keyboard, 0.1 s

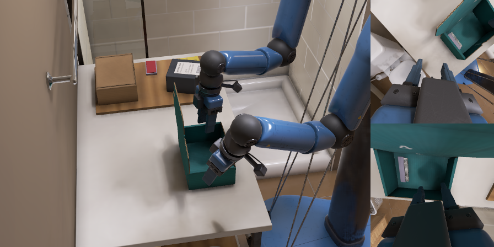R 33 1084 1285, -10 99 -5, -41 1 91, 43. L 50 1025 1008, -31 91 27, 67 1 74, 50. Base. Camera 2057, -2 64 77, 100 3 0

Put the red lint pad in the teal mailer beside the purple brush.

R> a3 r1 w23 q3
